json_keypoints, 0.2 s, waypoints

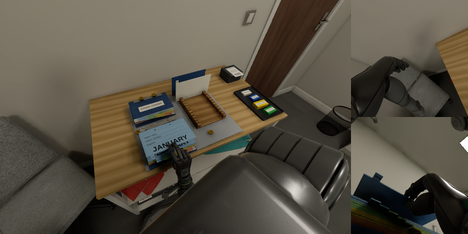R 300 -221 99, 94 -25 22, -23 -2 97, 0, tips 13 40 124, 24 52 125, 5 53 125, -10 43 56, -22 42 51. L 524 174 441, 0 0 -100, -100 0 0, 96, tips 15 12 123, 21 -106 124, 4 -106 125, -13 -107 122, -28 -104 102. Base. Head -38 50. Camera 52 -47 663, 50 -40 -77, -62 -79 0
{"right": {"points": [186.4, -190.4, 72.4, 301.8, -220.5, 88.9, 297.2, -220.8, 108.3], "thumb": [13.4, 39.7, 124.0], "index": [23.7, 51.7, 125.0], "middle": [5.0, 53.4, 125.2], "ring": [-10.1, 43.2, 55.8], "little": [-21.7, 41.7, 51.2]}, "left": {"points": [523.7, 173.6, 561.2, 465.8, 173.5, 441.1, 581.8, 173.6, 441.2], "thumb": [15.1, 12.0, 123.1], "index": [21.1, -105.7, 124.2], "middle": [4.0, -106.2, 125.3], "ring": [-12.5, -106.9, 121.5], "little": [-28.1, -104.4, 102.2]}, "base": [0.0, 0.0, 0.000], "head": [-0.664, 0.873]}

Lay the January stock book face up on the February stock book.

{"right": {"points": [186.7, -190.2, 64.3, 302.0, -220.2, 81.4, 297.3, -220.5, 100.8], "thumb": [15.1, 57.9, 116.9], "index": [21.0, 41.6, 120.4], "middle": [5.2, 44.8, 120.6], "ring": [-10.2, 43.5, 55.6], "little": [-21.1, 41.2, 51.6]}, "left": {"points": [523.7, 173.7, 561.2, 465.6, 173.7, 441.3, 581.6, 173.8, 441.2]}, "base": [0.0, -0.2, 0.000]}
